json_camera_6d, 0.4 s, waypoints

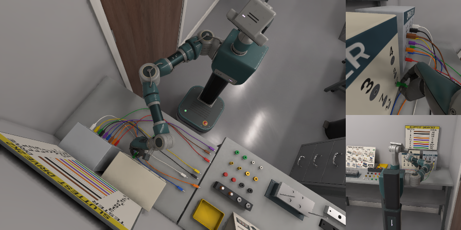R -191 203 904, -32 71 63, -82 -54 19, 0, tips 13 38 123, 16 58 124, 7 45 63, -10 43 56, -22 42 51. Base. Camera 1003, 6 -29 -95
{"arm": {"position": [-0.191, 0.203, 0.904], "rotation": [-0.475, 0.456, -0.753, -0.819, -0.541, 0.189], "gripper": 0.000, "thumb": [0.013, 0.038, 0.123], "index": [0.016, 0.058, 0.124], "middle": [0.007, 0.045, 0.063], "ring": [-0.010, 0.043, 0.056], "little": [-0.022, 0.042, 0.051]}, "base": [0.000, 0.000, 0.000]}

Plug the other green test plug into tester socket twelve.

{"arm": {"position": [-0.190, 0.199, 0.907], "rotation": [-0.478, 0.461, -0.748, -0.822, -0.534, 0.196], "gripper": 0.000, "thumb": [0.020, 0.073, 0.104], "index": [0.024, 0.023, 0.103], "middle": [0.007, 0.045, 0.063], "ring": [-0.010, 0.043, 0.056], "little": [-0.021, 0.041, 0.051]}, "base": [0.000, 0.000, 0.001]}
